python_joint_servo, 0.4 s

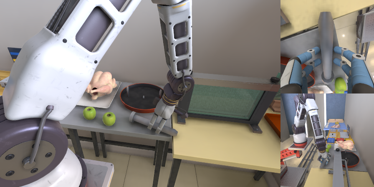R joints 43 37 123 29 30 127, 630 -243 26, 8 25 -96, -96 28 0, 35, tips 18 -26 146, 18 25 145, -18 25 145, -18 -25 145. Torso joints 414. Base. Camera 116 -235 520, 83 11 -55, 15 -99 3
arm.servo_j([0.746, 0.644, 2.155, 0.499, 0.517, 2.217])
arm.gripper.move(0.035)
arm.move_thumb(0.018, -0.026, 0.146)
arm.move_index(0.018, 0.025, 0.145)
arm.move_middle(-0.018, 0.025, 0.145)
arm.move_ring(-0.018, -0.025, 0.145)
torso.move(0.414)
base.move(0.000, 0.000, 0.000)

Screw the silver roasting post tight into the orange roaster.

arm.gripper.move(0.029)
arm.move_thumb(0.018, -0.021, 0.147)
arm.move_index(0.018, 0.021, 0.147)
arm.move_middle(-0.018, 0.021, 0.147)
arm.move_ring(-0.018, -0.021, 0.147)
